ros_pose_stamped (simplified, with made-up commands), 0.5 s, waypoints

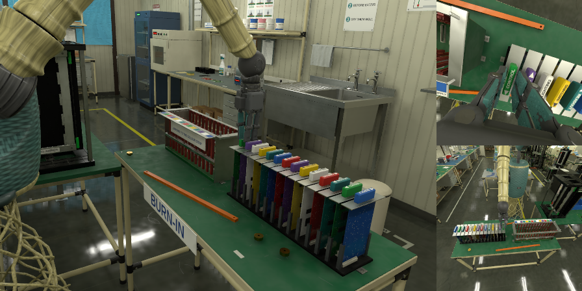R 740 -354 216, 1 0 -100, -18 -98 0, 21. Base. Camera -84 -1080 538, 65 69 -32, 73 -68 4
pose: {position: {x: 0.7399, y: -0.3540, z: 0.2159}, orientation: {x: 0.996, y: -0.089, z: 0.005, w: 0.001}}
gripper: {position: 0.0210}
base: {forward: 0.0000, left: 0.0000, turn_left: 0.000}

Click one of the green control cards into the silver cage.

pose: {position: {x: 0.7402, y: -0.3539, z: 0.1972}, orientation: {x: 0.996, y: -0.086, z: 0.006, w: -0.005}}
gripper: {position: 0.0000}
base: {forward: 0.0003, left: 0.0000, turn_left: -0.001}
